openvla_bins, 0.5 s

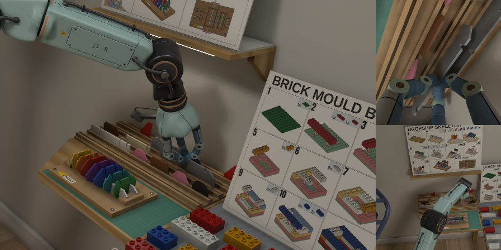R -5 71 1131, 17 77 62, 68 -55 49, 0, tips 0 -9 145, 4 3 146, -5 3 145. Base. Camera 1322, 10 -92 -39

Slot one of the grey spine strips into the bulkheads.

76 105 101 110 120 143 82 128 128 128 128 128 128 128 128 128 128 128 128
